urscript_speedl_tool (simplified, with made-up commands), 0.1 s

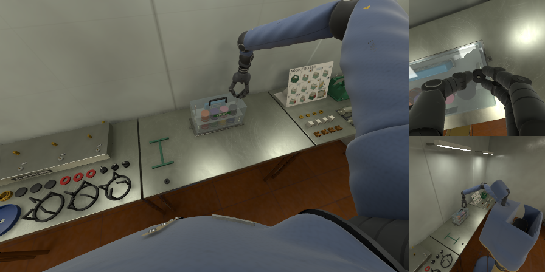R 233 670 838, 0 100 0, 100 0 -4, 16, tips 0 -19 176, 15 19 177, -15 20 177. Base. Head -2 54. Camera 884, 0 81 58, 100 0 0

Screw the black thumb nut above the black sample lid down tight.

speedl(in_tool([0.005, 0.000, -0.003, 0.01, 0.00, 1.97]), a=5)
rq_move(253)
set_thumb([0.000, 0.000, 0.000])
set_index([0.000, 0.000, 0.000])
set_middle([0.000, 0.012, 0.009])
set_base([0.000, 0.000, 0.00])
set_head([0.00, 0.00])
